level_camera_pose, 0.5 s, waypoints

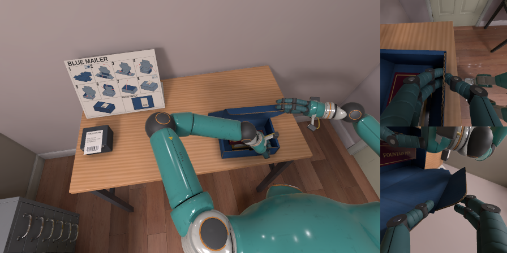R 316 648 475, -95 17 27, -26 -90 -35, 39, tips 0 -27 145, 12 30 146, -12 28 146. L 297 819 374, 56 82 9, 7 6 -100, 0, tips 0 8 144, 12 -6 145, -12 -5 146. Base. Camera 880, -4 85 52, 100 5 0
R579662369405517527474410465039t500500500i500500500m500500500 L574705344556582509507506400000t500500500i500500500m500500500 B500500500

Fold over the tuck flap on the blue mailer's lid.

R580669375410516540465417456039t500498501i500495500m500500501 L574708343554583509508506400001t500478488i500517491m500520489
